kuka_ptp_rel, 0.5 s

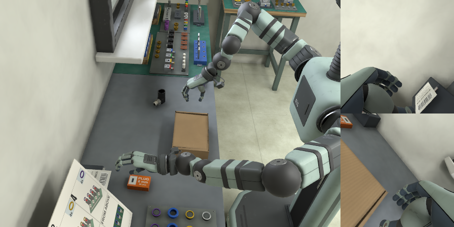R joints 120 36 69 117 70 15 -9, 502 -147 139, -3 2 -100, 100 -3 -3, 40, tips 13 13 104, 18 66 105, 3 66 105, -11 66 102. L joints 101 41 51 85 -12 40 -69, 723 236 142, 71 -1 -71, -71 1 -71, 40, tips 13 -13 104, 18 -66 105, 3 -66 105, -11 -66 102. Torso joints 655. Base. Camera 573 872 936, 2 -76 -66, -100 -5 3

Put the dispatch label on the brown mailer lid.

R: PTP_REL {A1 0.01, A2 0.08, A3 -0.01, A4 0.04, A5 -0.02, A6 0.01, A7 -0.04}
R: GRIP(40.2)
L: PTP_REL {A1 0.02, A2 -0.02, A3 0.02, A4 0.04, A5 0.03, A6 0.06, A7 -0.01}
L: GRIP(54.0)
L: SET_thumb({thumb_x -0.2, thumb_y 20.9, thumb_z -0.8})
L: SET_index({index_x -4.1, index_y -22.2, index_z -0.7})
L: SET_middle({middle_x 1.0, middle_y 29.6, middle_z -36.0})
L: SET_ring({ring_x 2.0, ring_y 30.9, ring_z -29.3})
